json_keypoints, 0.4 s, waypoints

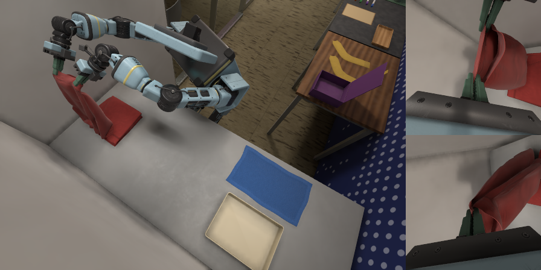R 742 -213 1230, 67 46 -59, -55 -24 -80, 3. L 682 -90 1239, 84 -15 -52, -54 -23 -81, 4. Base. Camera 547 675 1907, -27 -33 -90, -83 56 4
{"right": {"points": [662.4, -267.9, 1300.6, 748.9, -210.3, 1239.5, 736.1, -215.8, 1220.7]}, "left": {"points": [581.3, -71.5, 1301.8, 675.5, -92.7, 1229.5, 688.4, -87.3, 1248.7]}, "base": [0.0, 0.0, 0.000]}

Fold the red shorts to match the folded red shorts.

{"right": {"points": [632.1, -274.9, 1278.3, 709.6, -221.1, 1203.2, 694.1, -227.8, 1186.2]}, "left": {"points": [551.0, -77.0, 1279.2, 635.6, -102.4, 1197.4, 648.6, -97.1, 1211.6]}, "base": [0.1, 0.0, 0.000]}
